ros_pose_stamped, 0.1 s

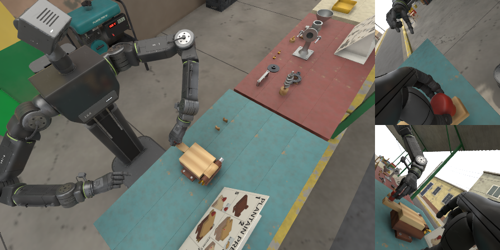R 430 -136 175, 31 59 -74, 35 66 67, 37, tips 13 5 105, 13 73 106, 5 37 62, -8 34 56, -18 33 50. L 446 154 116, 0 2 -100, 2 100 2, 28, tips 13 -19 104, 20 -59 105, 4 -59 105, -9 -36 47, -19 -35 42. Base. Camera 833 -83 923, -42 35 -84, 74 67 -9
right_pose: {position: {x: 0.4297, y: -0.1358, z: 0.1749}, orientation: {x: 0.226, y: 0.906, z: 0.348, w: 0.085}}
right_gripper: {position: 0.0373}
right_thumb: {thumb_x: 0.0129, thumb_y: 0.0049, thumb_z: 0.1045}
right_index: {index_x: 0.0128, index_y: 0.0731, index_z: 0.1055}
right_middle: {middle_x: 0.0054, middle_y: 0.0367, middle_z: 0.0622}
right_ring: {ring_x: -0.0084, ring_y: 0.0339, ring_z: 0.0557}
right_little: {little_x: -0.0182, little_y: 0.0328, little_z: 0.0501}
left_pose: {position: {x: 0.4464, y: 0.1541, z: 0.1163}, orientation: {x: 0.008, y: 1.000, z: 0.012, w: 0.001}}
left_gripper: {position: 0.0278}
left_thumb: {thumb_x: 0.0129, thumb_y: -0.0188, thumb_z: 0.1041}
left_index: {index_x: 0.0201, index_y: -0.0593, index_z: 0.1050}
left_middle: {middle_x: 0.0043, middle_y: -0.0591, middle_z: 0.1048}
left_ring: {ring_x: -0.0087, ring_y: -0.0357, ring_z: 0.0469}
left_little: {little_x: -0.0185, little_y: -0.0351, little_z: 0.0424}
base: {forward: 0.0000, left: 0.0000, turn_left: 0.000}

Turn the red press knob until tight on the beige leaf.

right_pose: {position: {x: 0.4298, y: -0.1361, z: 0.1747}, orientation: {x: 0.226, y: 0.906, z: 0.348, w: 0.085}}
right_gripper: {position: 0.0370}
right_thumb: {thumb_x: 0.0128, thumb_y: 0.0058, thumb_z: 0.1045}
right_index: {index_x: 0.0128, index_y: 0.0733, index_z: 0.1055}
right_middle: {middle_x: 0.0054, middle_y: 0.0367, middle_z: 0.0623}
right_ring: {ring_x: -0.0085, ring_y: 0.0340, ring_z: 0.0557}
right_little: {little_x: -0.0181, little_y: 0.0329, little_z: 0.0501}
left_pose: {position: {x: 0.4459, y: 0.1524, z: 0.1167}, orientation: {x: 0.317, y: 0.949, z: 0.005, w: -0.003}}
left_gripper: {position: 0.0131}
left_thumb: {thumb_x: 0.0137, thumb_y: -0.0375, thumb_z: 0.0985}
left_index: {index_x: 0.0189, index_y: -0.0487, index_z: 0.1023}
left_middle: {middle_x: 0.0044, middle_y: -0.0493, middle_z: 0.1018}
left_ring: {ring_x: -0.0090, ring_y: -0.0352, ring_z: 0.0467}
left_little: {little_x: -0.0182, little_y: -0.0351, little_z: 0.0423}
base: {forward: 0.0002, left: 0.0001, turn_left: 0.000}
